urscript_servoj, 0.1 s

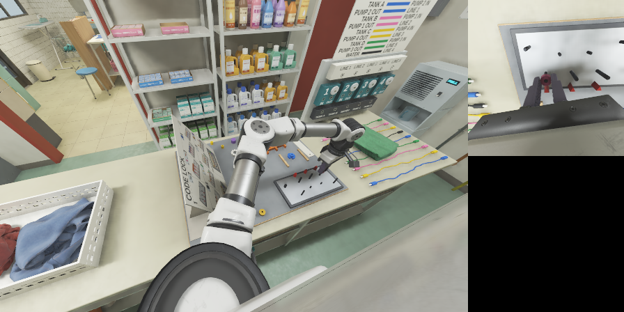R joints 29 95 101 72 82 82 70, 508 -563 70, 0 0 -100, -17 99 0, 20. Torso joints 639. Base. Camera 244 -28 630, 64 -24 -73, -36 -93 0
servoj([0.5103, 1.6525, 1.7549, 1.2552, 1.4362, 1.4229, 1.2257])
rq_move(208)
set_torso([0.639])
set_base([0.000, 0.000, 0.0000])

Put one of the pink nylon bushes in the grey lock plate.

servoj([0.5132, 1.6302, 1.7708, 1.2531, 1.4533, 1.4000, 1.2228])
rq_move(227)
set_base([0.000, 0.000, 0.0001])
